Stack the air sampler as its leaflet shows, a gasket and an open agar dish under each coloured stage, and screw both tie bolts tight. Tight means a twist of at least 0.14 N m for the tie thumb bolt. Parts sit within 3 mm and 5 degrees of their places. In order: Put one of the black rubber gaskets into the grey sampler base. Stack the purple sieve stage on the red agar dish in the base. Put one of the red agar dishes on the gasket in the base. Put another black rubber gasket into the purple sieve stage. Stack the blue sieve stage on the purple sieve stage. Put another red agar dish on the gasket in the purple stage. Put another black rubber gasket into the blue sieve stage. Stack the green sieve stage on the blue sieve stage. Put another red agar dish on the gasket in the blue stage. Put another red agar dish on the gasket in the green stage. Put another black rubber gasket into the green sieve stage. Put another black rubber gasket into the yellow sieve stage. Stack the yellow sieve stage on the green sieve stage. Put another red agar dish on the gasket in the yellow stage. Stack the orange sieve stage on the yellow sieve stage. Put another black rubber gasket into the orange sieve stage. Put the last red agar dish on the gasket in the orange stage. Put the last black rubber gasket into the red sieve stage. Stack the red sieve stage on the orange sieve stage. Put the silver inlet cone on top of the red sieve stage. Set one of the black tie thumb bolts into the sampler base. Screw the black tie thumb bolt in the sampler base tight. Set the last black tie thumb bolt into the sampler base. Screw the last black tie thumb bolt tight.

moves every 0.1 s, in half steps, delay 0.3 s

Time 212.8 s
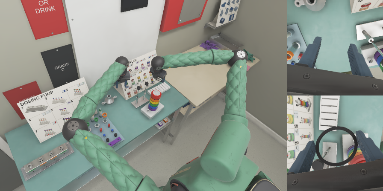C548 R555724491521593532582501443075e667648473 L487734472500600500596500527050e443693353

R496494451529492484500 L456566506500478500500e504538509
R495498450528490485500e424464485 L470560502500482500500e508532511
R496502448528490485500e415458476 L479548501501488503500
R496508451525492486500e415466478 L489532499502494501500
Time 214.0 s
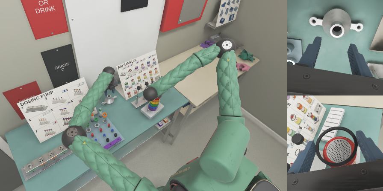C548 R553725466535556575591500458075e635629464 L465761475500600500581500558050e441706351

hold
R497498496 L499496497
hold
R500496496
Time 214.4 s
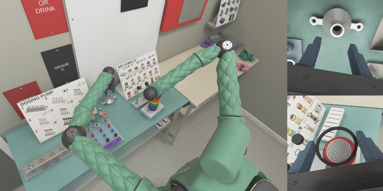C548 R553725466535557575591500458075e635629464 L465761475500600500581500558050e440706350

hold
hold
R500512496 L495518504
R502526496 L492540511
R501530498 L492556511
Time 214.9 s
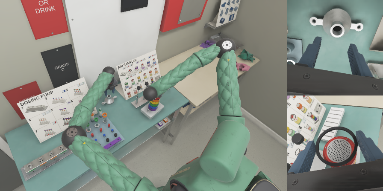C548 R553725466535557575591500458075e635629464 L465761475500600500581500558050e440706350

R499522497 L493556510
R500516496 L496542503
R500512496 L500526496502500501471
R500506496 L500506496e510510512
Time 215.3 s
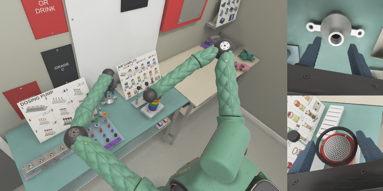C548 R553730466535557575591500458075e633632466 L464769477500600500581500558050e442710352

R500502496502500501513 L499500497e510504514
hold
hold
hold
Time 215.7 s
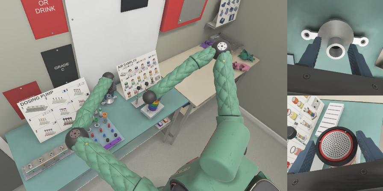C548 R553733466535557575591500458075e631633467 L463776478500600500581500558044e442714352

L500498496500500500492
hold
hold
R500484496
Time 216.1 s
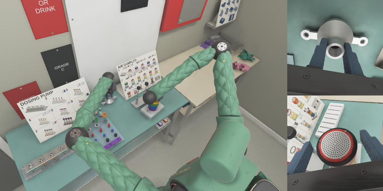C548 R553733466534556575591500458088e631634467 L463775478500600500581500558029e442713353

R500472496e502492496
R502460496495494502500e523486494
R504448497489488503460
R504432500486484506460 L501498498
R504426502483482507460
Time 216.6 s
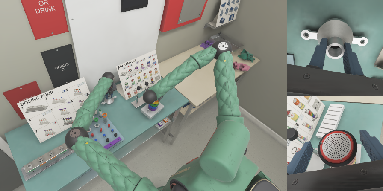C548 R553731466534556575591500458088e633632466 L463775478500600500581500558029e442713353

R503426506481480506479e583500496
R501428512479478505500e579506496 L499496497
R498434517479478505500e570516500 L499486497
R496440525479480505500e562522503 L501468498
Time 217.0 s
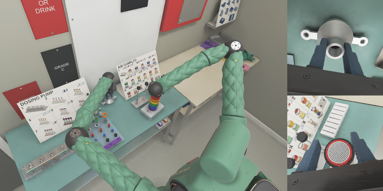C548 R554718466524565572595500469048e649629464 L463775478500600500581500558029e442713353

R494448533478480502500e550528508 L505444496
R490454540478478502500e539530511 L510424494
R489468546478478502500e527532514 L522408493500498500500
R488478553479478501500 L533400493
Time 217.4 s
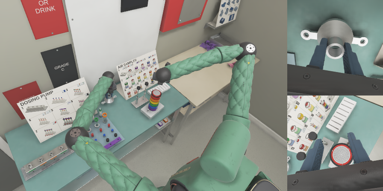C548 R553704471510577563599500485046e668631463 L463773478500600500581500558029e442712353

R486490556479478501500 L546402490500498500500
R484498557479480501500 L553406489e514462516
R483506554480480499500 L558414488498498499500e518462521
R484510552481478497500 L564416486e520466522
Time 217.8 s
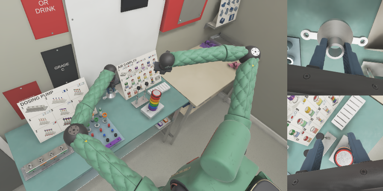C548 R551697482500587550600499502046e677637464 L468754477499600500581500559029e442703353

R487518552479478496500 L571424485500498500500e523472525
R485518551479480496500 L575422485500496500500e524468524
R487528552480480494500 L575426485e526470525
R488536550480478494500 L578426484501498498500e528470528
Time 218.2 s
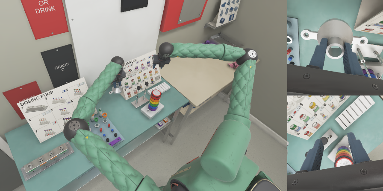C548 R548698495494594534598500518046e678643468 L481736475500600500580500560029e444693354

R489550542480478494500 L580428485501498498500
R491558534481478493500 L581430484
R495560522484480492500e457532523 L583436483500498500500
R497560510486484493500e460528520 L591444482500496500500
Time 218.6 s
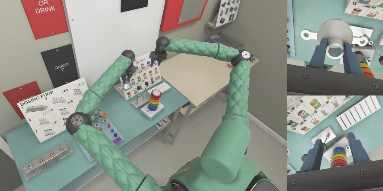C548 R545705507494598517594500534046e673649472 L498720473500600500579500562029e448685358

R499546502489488494500 L593458481
R499532497493492496500 L599472479500498500500
R500514496 L601494480e540500539
L598514481500498500500e539508538
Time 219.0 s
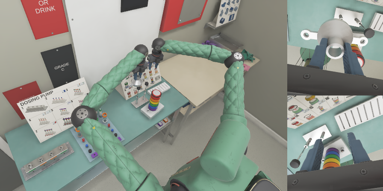C548 R543717513498600505589500546046e667656476 L514708471500600500578500563029e454677363

L586530482e533518535
L578540484499498497500e530526534
L556536488
L535528489
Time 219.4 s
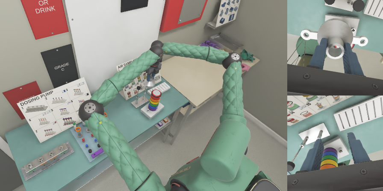C548 R543724513500600500586500551046e665658477 L538705467499600500576501565029e461675369

R499496497 L515512492
hold
hold
hold
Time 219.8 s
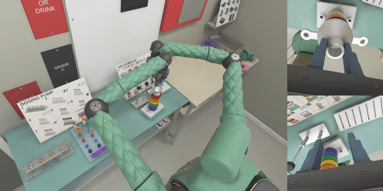C548 R543724513500600500586500551046e665658477 L551713465500600500576500565029e465678374

L501496498
R501496498 L503496499
hold
R502496496
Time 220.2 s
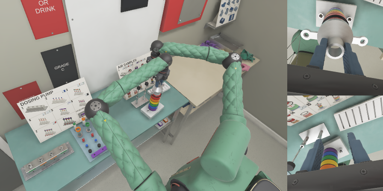C548 R543724513500600500586500551046e665658477 L552714464500600500576500565029e465678374

hold
hold
hold
L500514496502500501500
L500528496502498501500
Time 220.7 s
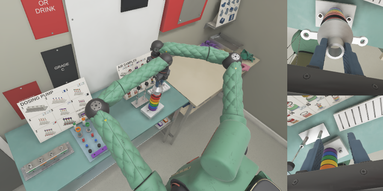C548 R544724513500600500586500551046e666658477 L552714465500600500576500565029e466678374

L500530496
L499522497
L499518497
L500512496
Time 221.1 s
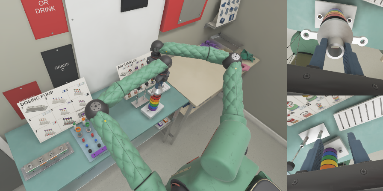C548 R544724513500600500586500551046e665658477 L552718464500600500575500566029e465680374

L500506496
L499502497500500500517
hold
hold
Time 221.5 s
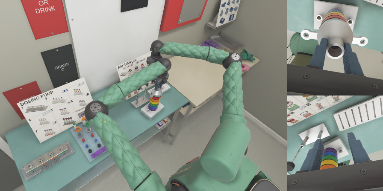C548 R544724513500600500586500551046e666658477 L552723464500600500575500566029e464683374

hold
hold
L500496496
hold
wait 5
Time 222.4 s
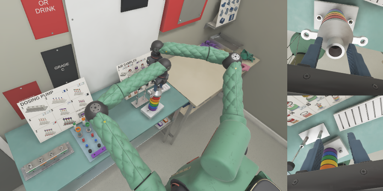C548 R544724513500600500586500551046e665658477 L552723464500600500575500566046e464683374

hold
R494496486 L500484496
R487496473 L497468492
R480496460 L492452480
R476496451 L485442463e490476486
R471496442e467492503 L477432445e476470472
R469496439e465492502 L471428435
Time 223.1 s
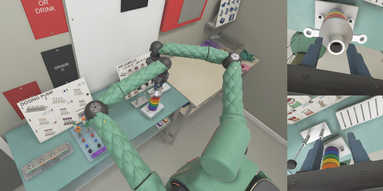C548 R542724511500600500586500551046e665658477 L552720464500600500575500566046e464682374

R470496441e464496504 L469424430e469450452
R478498452e469500504 L468428431e472432445
R483496464 L464426434500494500500e471444444
R489496474 L462428435500488500500e468466445
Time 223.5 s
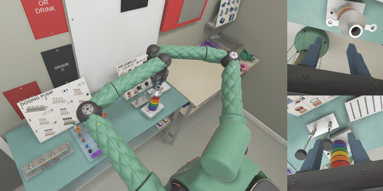C548 R535724498500600501586500551046e661655477 L546705452500600501575500566046e458674366

L455436440498482499500e471470447
R498498495 L448444448498480499500e476446433
L453462464500482500500e481456445
L465476477500486500500e487482468
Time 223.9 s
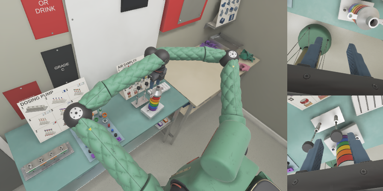C548 R532724491500600500586500551046e658653477 L538689438500600501571499570046e451661353

L480490490e494504495
hold
hold
hold
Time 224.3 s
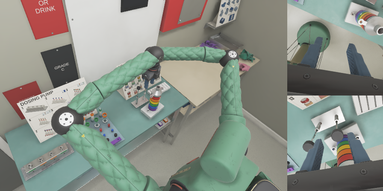C548 R532724491500600500586500551046e657654477 L530683431500600501562499578046e446651340

hold
hold
hold
R498496495 L500498496
